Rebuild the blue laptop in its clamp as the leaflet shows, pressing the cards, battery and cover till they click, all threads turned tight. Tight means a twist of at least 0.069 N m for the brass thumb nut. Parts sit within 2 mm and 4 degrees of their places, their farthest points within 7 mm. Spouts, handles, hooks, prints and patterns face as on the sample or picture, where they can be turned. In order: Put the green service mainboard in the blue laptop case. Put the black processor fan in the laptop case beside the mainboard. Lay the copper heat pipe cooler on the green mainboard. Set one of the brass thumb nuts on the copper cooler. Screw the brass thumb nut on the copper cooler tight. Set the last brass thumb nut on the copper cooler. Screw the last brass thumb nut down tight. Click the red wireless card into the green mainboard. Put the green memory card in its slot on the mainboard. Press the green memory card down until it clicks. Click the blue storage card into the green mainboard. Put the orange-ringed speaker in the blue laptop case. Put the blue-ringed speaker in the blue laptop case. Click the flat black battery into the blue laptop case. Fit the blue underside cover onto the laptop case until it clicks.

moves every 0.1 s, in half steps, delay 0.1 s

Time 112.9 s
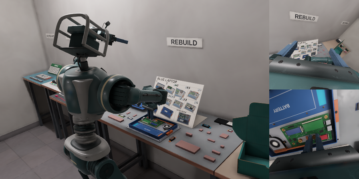C521 R506702626501600499435501576012e518631555 L479564633592538510515489402110e390597662

R503500499500576500500
R503500499500604500500
R503500499500614500500
R504500497501614498500
R504500497499614497500
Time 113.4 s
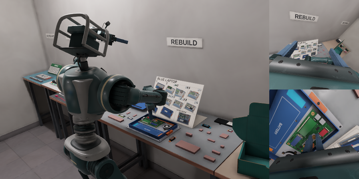C521 R506702626500600499495501600012e518632555 L479564633592538510515489402110e390597662

R504500497498614499500e493516496
R504500497498614499500
R504500497499614497500
R504500497499614497500
R504500497499614497500
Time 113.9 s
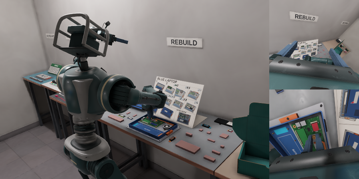C521 R506702626500600499583501556012e516635554 L479564633592538510515489402110e390597662

R504500497499614497500
R504500497499614497500
R502500496499612497500e491518496
R502500496500592500500
R501500498500564500500
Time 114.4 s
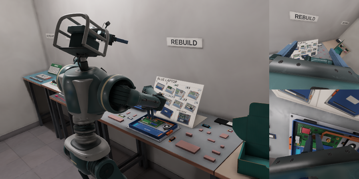C521 R506703626500600499591499459012e515639553 L479564633592538510515489402110e390597662

R501500498498544499500
R501500498498538499500
R501498498500538500500
R501498498500538500500
R501498498498538499500
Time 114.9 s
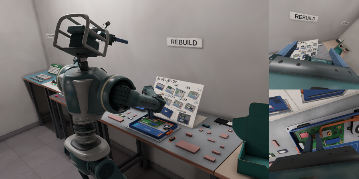C521 R506703626500600499564499423012e514641553 L479564633592538510515489402110e390597662

R501500498498538499500
R501500498500538500500
R503498499500536500500
R502498501500536500500
R500500500499538497500
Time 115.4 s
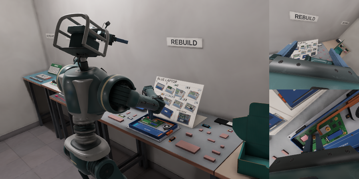C521 R506703626500600499534499406012e513642552 L479564633592538510515489402110e390597662

R500500500499560497500
R500498500500586500500
R500498500500584500500e486516497
R500500500500500500500
hold
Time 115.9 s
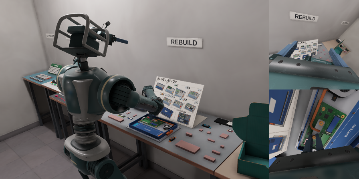C521 R506703626500600498477498403012e511644552 L479564633592538510515489402110e390597662

hold
hold
hold
R500500500500504500500
R500500500500526500500
R500500500500546500500
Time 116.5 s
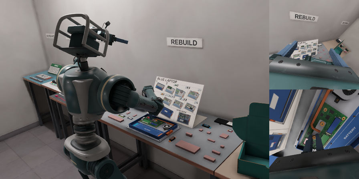C521 R506703626500600498490498400012e511644552 L479564633592538510515489402110e390597662

R500500500500536500500
R500500500500516500500
hold
hold
R500500500500502500510
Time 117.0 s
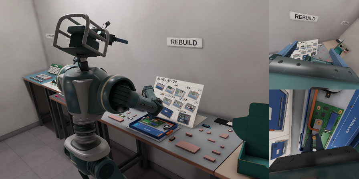C521 R506703626500600498468498405012e510645552 L479564633592538510515489402110e390597662

R500500500500502500505
hold
hold
R500498500
R500494500
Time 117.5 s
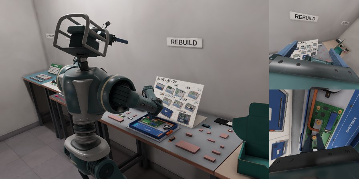C521 R506703626500600498467498406017e510645552 L479564633592538510515489402110e390597662

R500486500
R500464500
R499444502
R498458499
R498486499
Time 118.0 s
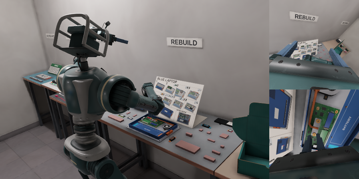C521 R506696626500600498467498406017e512643552 L479564633592538510515489402110e390597662

hold
R502500501
hold
hold
B500499503
B501496512
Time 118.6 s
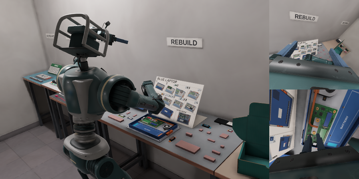C521 R506694626500600498467498406017e512642552 L479564633592538510515489402110e390597662

B503492526
B506488540
B507484552
B508481561
B509479569
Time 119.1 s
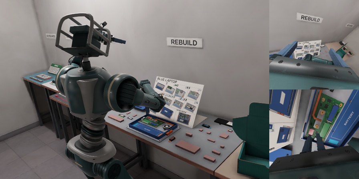C521 R500694633500600498478498403017e515642560 L472564636590538520526489404110e381597656

B510477574
B511476577
B511477577
B510478574
B509480568
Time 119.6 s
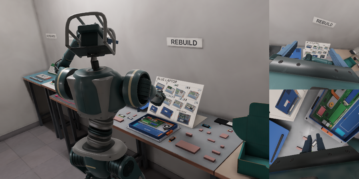C521 R484694646501600498505498400017e517642580 L456564642582538544551489415110e362597636

B508482560
B507485550
B505488537
B503492524
B501497511
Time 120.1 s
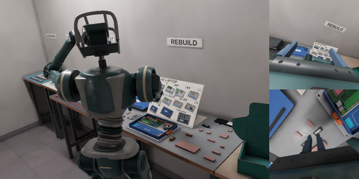C521 R468694653501600498525498403017e514642595 L442564643571538560567489427110e352597618

hold
hold
hold
hold
R510478494500496500515
